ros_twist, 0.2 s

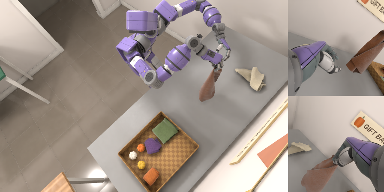R 602 -8 387, 25 5 -97, 95 18 25, 0, tips 11 39 124, 19 44 123, 4 52 126, -13 47 122. L 547 181 202, 9 -86 -51, -100 -10 0, 26, tips 15 -26 124, 21 -67 126, 4 -68 125, -13 -68 121. Base. Camera 790 -619 1311, -40 21 -89, 75 63 -19

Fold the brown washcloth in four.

right_twist: {linear: {x: 0.000, y: 0.000, z: 0.000}, angular: {x: 0.00, y: 0.00, z: 0.00}}
right_gripper: {position: 0.000}
right_thumb: {thumb_x: 0.000, thumb_y: 0.000, thumb_z: 0.000}
right_index: {index_x: 0.000, index_y: 0.000, index_z: 0.000}
right_middle: {middle_x: 0.000, middle_y: 0.000, middle_z: 0.000}
right_ring: {ring_x: 0.000, ring_y: 0.000, ring_z: 0.000}
left_twist: {linear: {x: 0.000, y: 0.000, z: 0.000}, angular: {x: 0.00, y: 0.00, z: 0.00}}
left_gripper: {position: 0.026}
left_thumb: {thumb_x: 0.000, thumb_y: 0.000, thumb_z: 0.000}
left_index: {index_x: 0.000, index_y: 0.000, index_z: 0.000}
left_middle: {middle_x: 0.000, middle_y: 0.000, middle_z: 0.000}
left_ring: {ring_x: 0.000, ring_y: 0.000, ring_z: 0.000}
cmd_vel: {linear: {x: 0.000, y: 0.000}, angular: {z: 0.00}}
